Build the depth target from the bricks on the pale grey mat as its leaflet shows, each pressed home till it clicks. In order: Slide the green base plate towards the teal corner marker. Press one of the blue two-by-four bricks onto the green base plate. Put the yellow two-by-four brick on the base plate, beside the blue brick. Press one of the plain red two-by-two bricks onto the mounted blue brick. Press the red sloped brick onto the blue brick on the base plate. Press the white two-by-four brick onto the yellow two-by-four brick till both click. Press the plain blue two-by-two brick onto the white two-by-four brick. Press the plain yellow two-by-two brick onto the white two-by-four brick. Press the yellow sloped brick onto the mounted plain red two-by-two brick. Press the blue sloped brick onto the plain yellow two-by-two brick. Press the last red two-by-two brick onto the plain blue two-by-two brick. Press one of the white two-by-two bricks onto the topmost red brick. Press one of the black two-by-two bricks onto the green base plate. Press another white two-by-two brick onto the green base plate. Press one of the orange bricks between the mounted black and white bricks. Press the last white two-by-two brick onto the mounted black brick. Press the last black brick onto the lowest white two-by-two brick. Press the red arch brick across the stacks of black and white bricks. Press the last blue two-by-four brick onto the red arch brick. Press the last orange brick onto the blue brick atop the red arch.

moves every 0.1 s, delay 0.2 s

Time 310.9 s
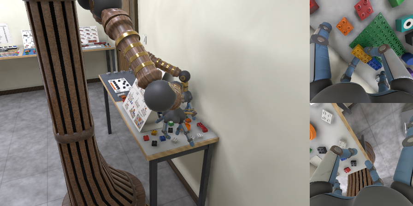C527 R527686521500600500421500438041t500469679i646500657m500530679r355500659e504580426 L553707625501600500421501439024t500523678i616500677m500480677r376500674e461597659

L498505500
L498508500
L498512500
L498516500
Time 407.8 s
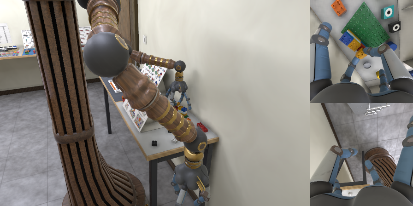C527 R534686411499600500415500552041t500469679i646500657m500530679r355500659e470536390 L544694636499600500429499429024t500522677i616500677m500478678r384500677e445603663

hold
L499500500
hold
hold
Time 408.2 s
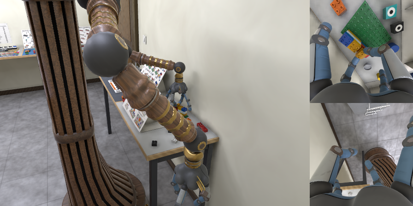C527 R534686411500600500415500552041t500469679i646500657m500530679r355500659e470536390 L544695636500600500429500429024t500522677i616500677m500478678r384500677e445603663

L500500500
L501501499500501500500
L501502500
L500503500
L499503500
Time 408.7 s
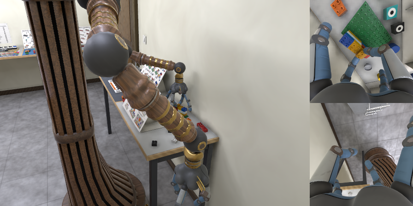C527 R534686411500600500415500552041t500469679i646500657m500530679r355500659e470536390 L545696635500600500429500430024t500522677i616500677m500478678r384500677e446603662

L498502500
L498501501
L499501501
hold
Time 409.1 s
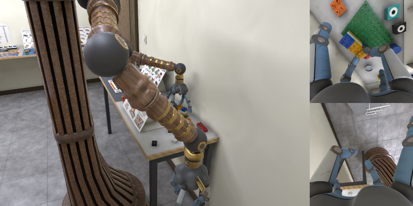C527 R534686411500600500415500552041t500469679i646500657m500530679r355500659e470536390 L545697635500600500429500430024t500522677i616500677m500478678r384500677e446603662

L499500500
hold
Lt500472481m501542468
hold
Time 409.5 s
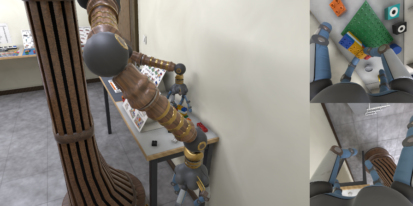C527 R534686411500600500415500552041t500469679i646500657m500530679r355500659e470536390 L545698635500600500429500430024t500522677i616500677m500478678r384500677e446603662

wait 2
L498501501
L498502501
L499504501
L499507501
L499510501
L499510501
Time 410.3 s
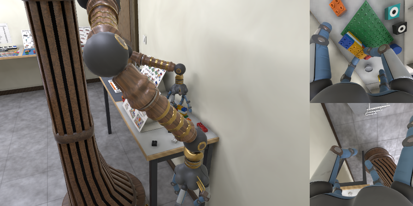C527 R534686411500600500415500552041t500469679i646500657m500530679r355500659e470536390 L545699635500600500429500430024t500522677i616500677m500478678r384500677e447604661

L498510501
L498510501
hold
hold
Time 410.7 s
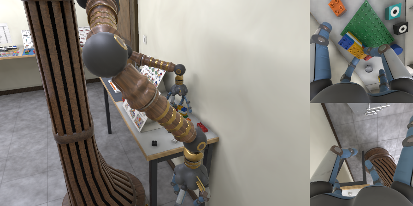C527 R534686411500600500415500552041t500469679i646500657m500530679r355500659e470536390 L545699635500600500429500430024t500522677i616500677m500479677r384500677e447604661

L498507501
L498504501t500478487m500532479
L498503500t500492496m500512494
L498502500t500501500m500501500
L498501501t500501500m500499500
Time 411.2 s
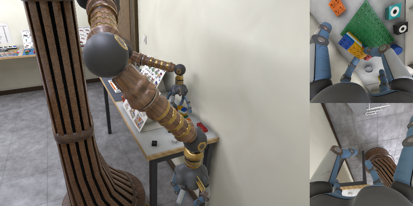C527 R534686411499600500415500552041t500469679i646500657m500530679r355500659e470536390 L545699635500600500429500430025t500523677i616500677m499478677r384500677e447604661

Lt500502500m500499500
Lm500499499
L499499500t500502499m500499499
L498491501m500499499e501497505
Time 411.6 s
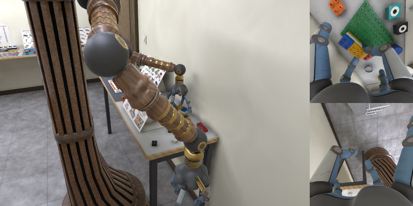C527 R534686411499600500415500552041t500469679i646500657m500530679r355500659e470536390 L545699635500600500429500430030t500525677i616500677m500476678r384500677e446604661

L496482503e497496509
L488476510499504499500t500499500i502500499m500499500r498500499e486498514
L478473518498509499500t500501501i516500491m500496501r485500492e475499518
L471470525498511499500t500502502i521500488m500496502r483500491e471490532
